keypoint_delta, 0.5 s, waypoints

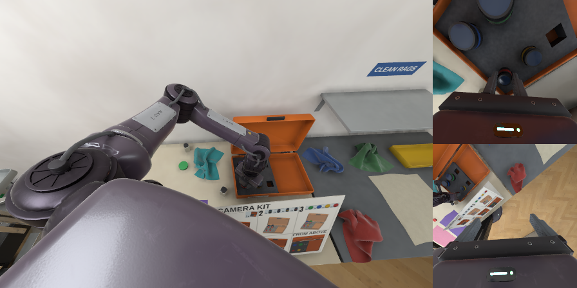R 462 197 24, 0 100 0, 85 0 -52, 110. L 136 676 250, 0 100 0, 75 0 -66, 31. Base. Head 32 54. Camera 734, 0 81 58, 100 0 0

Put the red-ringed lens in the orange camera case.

R500500500500500500500500500 L500511500492499507509499493 B500500500 E499500
